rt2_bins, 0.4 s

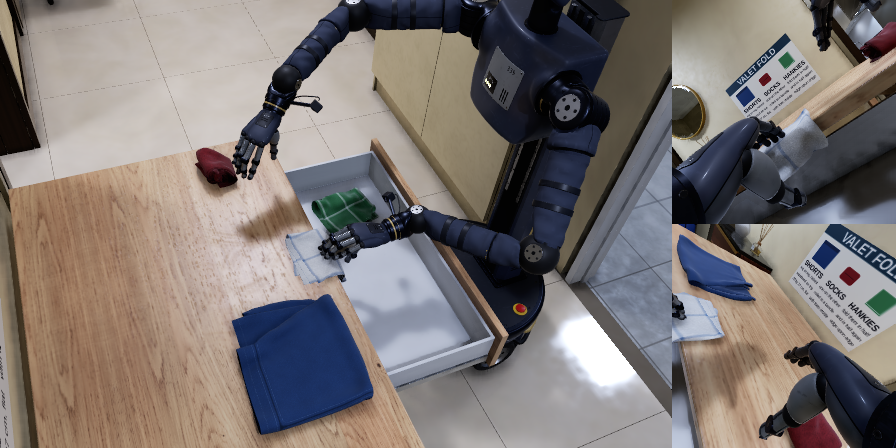R 723 -97 907, 17 13 -98, 77 60 21, 96, tips 15 -12 123, 21 104 125, 4 106 126, -12 107 122, -28 104 102. L 605 141 779, 69 0 -72, -72 0 -69, 86, tips 15 4 124, 21 -98 125, 4 -98 125, -12 -98 121, -27 -95 107. Base. Camera 1085 1075 2046, -30 -60 -74, -92 38 6

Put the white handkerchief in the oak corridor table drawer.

0 128 128 128 128 128 128 0 128 128 128 128 128 128 128 128 128 128 128 128 128 128 128 126 128 127 128 125 128 27 128 128 128 128 128 128 128 128 128 128 128 128 128 128 128 128 128 128
